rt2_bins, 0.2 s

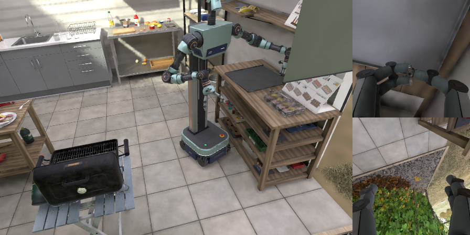R 428 -298 961, 57 0 -82, 46 83 32, 126, tips 0 -75 146, 12 74 147, -12 74 147. L 382 663 869, 0 1 -100, 8 100 1, 4, tips 0 13 129, 12 -10 131, -12 -7 130. Base. Camera 1438 -1299 1870, -68 44 -58, 58 81 -6

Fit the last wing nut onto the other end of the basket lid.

0 128 128 128 128 128 128 0 128 128 128 128 128 128 128 128 128 124 109 133 127 128 181 255 128 127 127 128 128 128 128 129 128 128 128 128
